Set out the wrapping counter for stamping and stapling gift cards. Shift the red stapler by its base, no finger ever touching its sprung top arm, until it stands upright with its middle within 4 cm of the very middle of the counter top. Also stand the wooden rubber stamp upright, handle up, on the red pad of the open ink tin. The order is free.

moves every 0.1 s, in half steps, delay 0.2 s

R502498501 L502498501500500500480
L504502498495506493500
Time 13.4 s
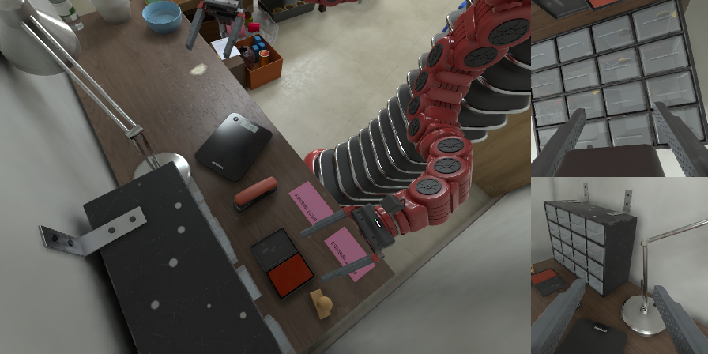C564 R471599379473528408404501528080e536596448 L527627270413533463536491407080e603617341

L505508494490514481500
L508516491484524467500
L511524488480532459500
L515530486479536452500
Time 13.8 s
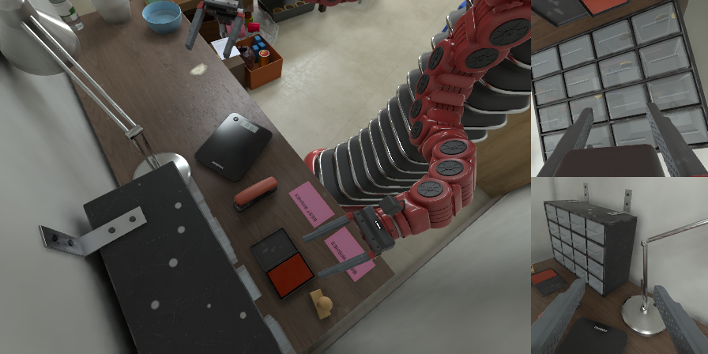C564 R470599379473528408404501528080e536596448 L528628270414537466530485406060e604616339

L516528482475538449500
L517530483475538446500
L516528482475538446500
L517532483475538446500
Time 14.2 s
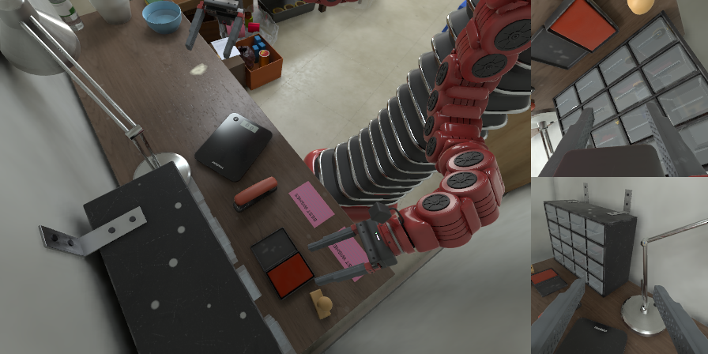C564 R470599379473528408404501528080e536596448 L530634266423560479497464407060e607609321

L520528480475540446500
L522530482475540446500
L520524480475538446500
L518524479475538446500
